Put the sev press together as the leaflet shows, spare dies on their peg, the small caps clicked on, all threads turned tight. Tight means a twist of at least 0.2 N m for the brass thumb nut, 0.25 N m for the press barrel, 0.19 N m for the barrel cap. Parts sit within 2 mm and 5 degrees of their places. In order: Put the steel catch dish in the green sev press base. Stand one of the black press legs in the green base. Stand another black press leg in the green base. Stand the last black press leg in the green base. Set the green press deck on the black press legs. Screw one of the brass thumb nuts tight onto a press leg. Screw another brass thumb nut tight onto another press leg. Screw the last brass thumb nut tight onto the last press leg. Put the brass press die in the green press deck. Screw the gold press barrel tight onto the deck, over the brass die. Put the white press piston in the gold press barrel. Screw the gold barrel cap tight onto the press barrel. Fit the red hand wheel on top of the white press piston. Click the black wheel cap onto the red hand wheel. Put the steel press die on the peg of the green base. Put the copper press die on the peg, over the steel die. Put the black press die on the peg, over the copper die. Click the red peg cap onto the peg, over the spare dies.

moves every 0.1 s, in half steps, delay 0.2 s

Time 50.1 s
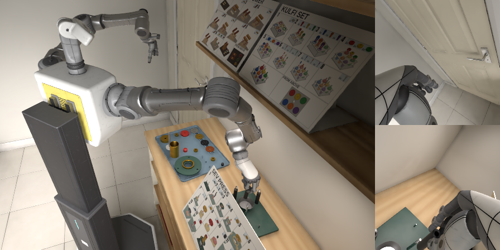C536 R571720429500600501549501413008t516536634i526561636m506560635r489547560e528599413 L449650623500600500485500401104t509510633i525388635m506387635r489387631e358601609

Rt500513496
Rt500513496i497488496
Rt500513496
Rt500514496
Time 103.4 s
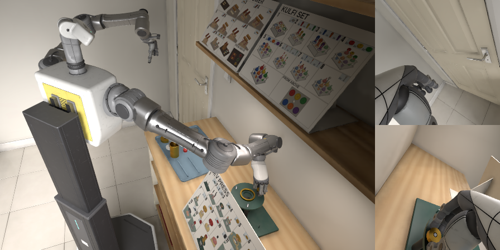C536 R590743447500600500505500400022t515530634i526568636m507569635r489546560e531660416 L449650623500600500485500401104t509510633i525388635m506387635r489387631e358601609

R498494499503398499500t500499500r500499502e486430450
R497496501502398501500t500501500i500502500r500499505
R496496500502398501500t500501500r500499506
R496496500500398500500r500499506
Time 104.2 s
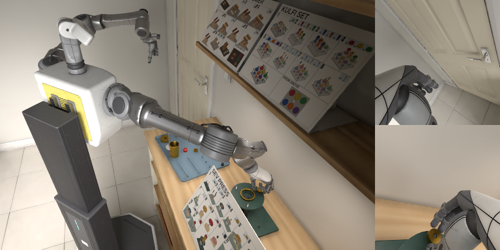C536 R590742448500600499599500488027t515529634i526573636m507572635r489544568e527630400 L449650623500600500485500401104t509510633i525388635m506387635r489387631e358601609

R496496500502474501500
R496498500502480501500
R496498500500480500500
R494498499500480500500
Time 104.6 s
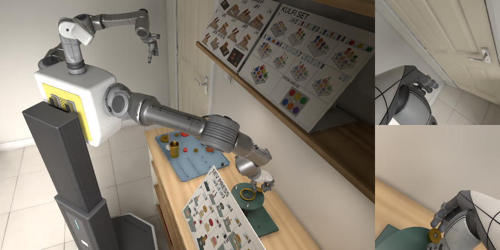C536 R590742447500600500596500527027t515529634i526573636m507572635r489543571e528624402 L449650623500600500485500401104t509510633i525388635m506387635r489387631e358601609

R494498499500480500500
R494498499503480499500
R496498500503480499500t500498501
R496498500501480498500
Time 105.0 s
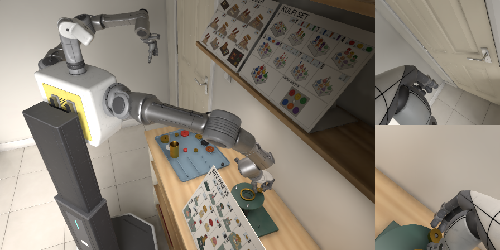C536 R590743448500600499591501541026t515530634i526573636m507572635r489543571e529621405 L449650623500600500485500401104t509510633i525388635m506387635r489387631e358601609

R496496498t499497501
R493496496500496500500
Rt500499500
hold
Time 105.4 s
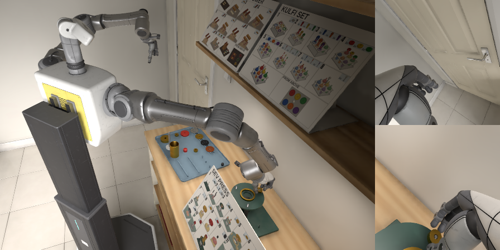C536 R590743448501600500586500552028t515528635i526573636m507572635r489543571e532619410 L449650623500600500485500401104t509510633i525388635m506387635r489387631e358601609

hold
hold
R494498499500502500500t501503500i499496500m500497500
R494498499500504500500t501505500i499494500m500495500
R494498499500504500500t501506500i500494500m500495500
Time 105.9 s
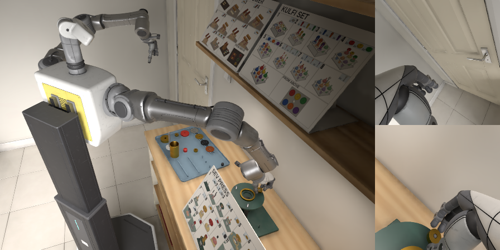C536 R590742448500600500586500552027t515529634i526573636m507572635r489543571e532618410 L449650623500600500485500401104t509510633i525388635m506387635r489387631e358601609

R494498499500504500500t500500499i500494500m500495500
R494498499500504500500i500499500m500495500
R492500502500506500500t501504499i500497499m500499499
R490504506500510500500t501513498i499495498m500497498r500500499e482530466
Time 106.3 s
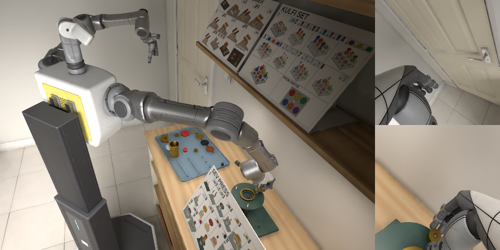C536 R590742447500600500587500550021t515531635i526568636m507567636r489543571e532618410 L449650623500600500485500401104t509510633i525388635m506387635r489387631e358601609

R491498500500514500500t502521495i499491497m499494497r500500497e473544445
R492494494500518500500t503526492i498490497m499490496e472542446
R494494494501518498500t502523493r500500497e478534461
R496496498501518498500t502519494r500500497e485526476
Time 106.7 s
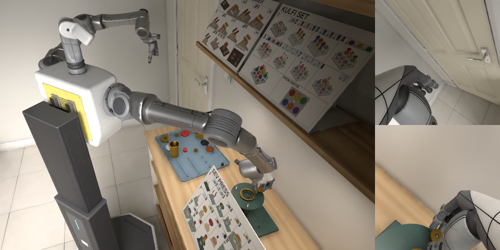C536 R590743448499600500590501544018t515532634i526565635m507567635r489543570e529622404 L449650623500600500485500401104t509510633i525388635m506387635r489387631e358601609

R496496500501518498500t502519494i498489496r500500497
R496496498500518500500t502520494r500500497
R496496498500518500500t502520493r500501497
R496494498500518500500t502521493i498489496m500489495r500501497
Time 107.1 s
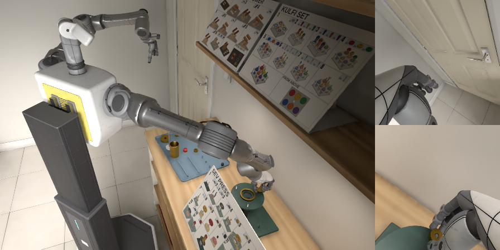C536 R590743448500600500595500532017t516533634i526566636m506567635r489543566e525628397 L449650623500600500485500401104t509510633i525388635m506387635r489387631e358601609

R496496498500518500500t502521493r500501497
R496496498498520499500t501521493r500501498
R495496497498544499500t501521493i497489496e498532499
R496496498500574500500t501521493r500502499
